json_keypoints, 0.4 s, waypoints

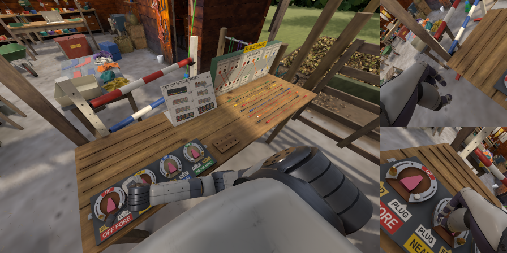R 395 80 915, 1 0 -100, 97 26 1, 0, tips 15 39 124, 17 50 125, 6 43 70, -10 41 62, -22 40 56. L 529 399 1198, 0 0 -100, -94 35 0, 10, tips 15 -29 125, 15 -65 125, 7 -43 74, -10 -40 66, -21 -39 59. Base. Camera 114 -44 1574, 55 -37 -75, -55 -83 0
{"right": {"points": [393.8, 79.1, 1035.1, 385.8, 77.0, 914.9, 405.1, 82.2, 915.2], "thumb": [14.6, 38.7, 124.5], "index": [17.1, 49.7, 125.2], "middle": [6.3, 43.5, 69.7], "ring": [-9.6, 41.3, 61.9], "little": [-21.5, 39.8, 55.8]}, "left": {"points": [528.5, 398.7, 1318.2, 514.4, 403.8, 1198.1, 542.7, 393.3, 1198.2], "thumb": [15.2, -28.8, 124.6], "index": [15.3, -65.1, 125.4], "middle": [6.6, -43.0, 74.3], "ring": [-10.1, -40.0, 65.8], "little": [-21.0, -38.5, 59.1]}, "base": [0.0, 0.0, 0.000]}

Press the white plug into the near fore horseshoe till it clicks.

{"right": {"points": [395.4, 79.2, 1018.8, 385.1, 76.1, 898.8, 404.4, 81.5, 898.7], "thumb": [15.0, 48.1, 121.5], "index": [18.3, 42.8, 122.7], "middle": [6.3, 43.5, 69.3], "ring": [-9.7, 41.4, 62.1], "little": [-21.3, 39.7, 56.1]}, "left": {"points": [529.6, 399.3, 1317.0, 515.5, 404.2, 1197.0, 543.6, 393.7, 1197.0], "thumb": [15.9, -28.1, 124.5], "index": [15.5, -64.5, 125.3], "middle": [6.5, -43.1, 74.5], "ring": [-10.2, -39.9, 65.8], "little": [-20.8, -38.1, 57.8]}, "base": [-0.1, 0.9, 0.000]}
